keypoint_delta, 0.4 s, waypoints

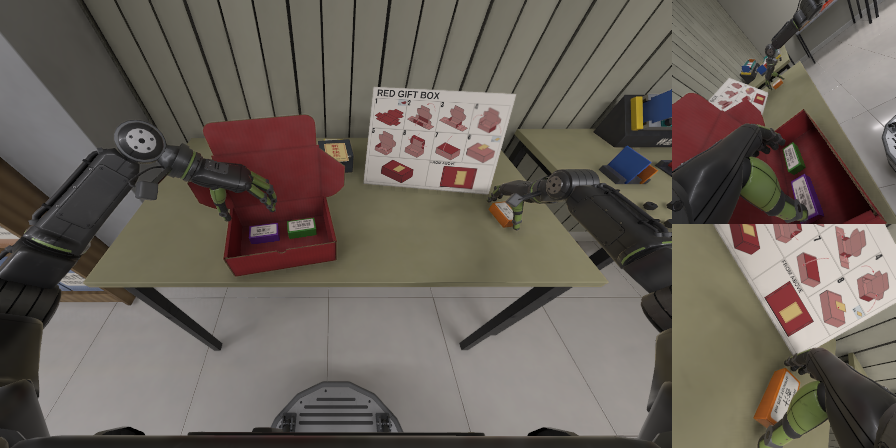R 505 527 508, 20 98 4, -18 0 98, 96, tips 15 -12 123, 21 106 124, 4 106 125, -13 107 122, -27 102 104. L -198 397 385, 13 99 4, -97 14 -20, 89, tips 15 5 124, 21 -99 125, 4 -99 125, -13 -99 121, -27 -97 106. Base. Head 0 49. Camera 1332, 0 75 66, 100 0 0

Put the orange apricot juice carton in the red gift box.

R500500500500500505501499496t500504501i500497501m500494500r500495500l500494503 L500500500496501499504499501t500500500i500500500m500500500r500500500l499498499 B500500500 E501500
